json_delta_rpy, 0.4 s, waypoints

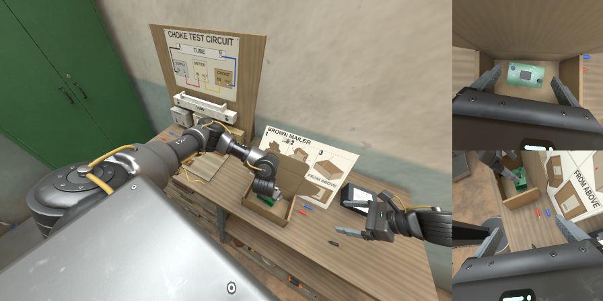R 536 -159 197, 3 64 -77, 100 -4 0, 110. L 527 110 93, 50 -4 -87, -7 -100 0, 103. Base. Camera 114 49 751, 55 43 -72, 62 -79 0

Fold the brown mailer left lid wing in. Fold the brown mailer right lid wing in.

{"right": {"position": {"x": -0.3, "y": 0.1, "z": 0.1}}, "left": {"position": {"x": -20.3, "y": 41.1, "z": 61.7}, "rotation": {"roll": -0.7, "pitch": -2.6, "yaw": -16.6}, "grip": 0.71}}
